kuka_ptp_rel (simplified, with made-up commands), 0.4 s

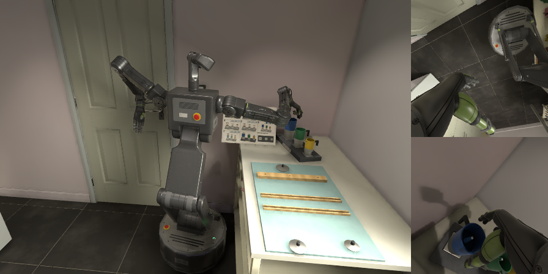R joints 30 76 -11 90 43 -93 62, 436 -617 193, 1 1 -100, 41 -91 0, 94, tips 15 -8 124, 24 101 125, 7 102 125, -10 40 66, -21 39 59. L joints 15 133 -61 138 115 -70 31, 25 379 162, -88 -37 -30, -21 -25 94, 96, tips 15 12 123, 21 -106 124, 4 -106 125, -13 -107 122, -28 -104 102. Torso joints 459. Base. Camera -1320 -437 785, 88 23 -42, 27 -96 2

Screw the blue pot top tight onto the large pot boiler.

R: PTP_REL {A1 -9.85, A2 19.02, A3 -8.14, A4 -1.18, A5 28.62, A6 31.52, A7 -21.19}
R: GRIP(94.3)
L: PTP_REL {A1 -0.02, A2 0.00, A3 0.08, A4 -0.05, A5 0.08, A6 -0.07, A7 -0.03}
